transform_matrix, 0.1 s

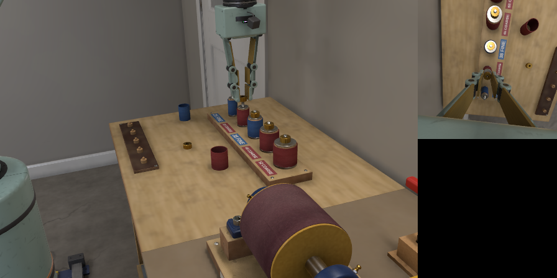R 155 -725 924, 0 0 -100, 2 100 0, 24. Base. Camera -930 -314 1300, 88 -24 -41, -29 -95 -6
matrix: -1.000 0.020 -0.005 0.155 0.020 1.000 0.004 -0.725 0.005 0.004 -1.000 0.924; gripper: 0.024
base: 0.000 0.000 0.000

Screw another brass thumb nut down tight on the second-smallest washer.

matrix: -1.000 0.020 -0.005 0.155 0.020 1.000 0.003 -0.725 0.005 0.003 -1.000 0.920; gripper: 0.014
